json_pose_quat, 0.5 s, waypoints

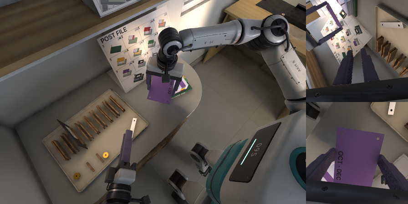R 518 -40 966, 0 1 -100, 87 50 0, 103. L 465 208 986, 65 -70 -30, 8 46 -89, 19. Camera 329 249 1507, 28 -36 -89, -72 -69 5
{"right": {"position": [0.518, -0.040, 0.966], "rotation": [0.002, -0.502, -0.865, -0.002], "gripper": 0.103}, "left": {"position": [0.465, 0.208, 0.986], "rotation": [0.314, -0.146, 0.794, -0.500], "gripper": 0.019}}

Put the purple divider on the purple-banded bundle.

{"right": {"position": [0.530, -0.132, 0.932], "rotation": [0.000, -0.734, -0.679, -0.002], "gripper": 0.097}, "left": {"position": [0.510, 0.292, 0.976], "rotation": [0.435, -0.070, 0.868, -0.230]}}
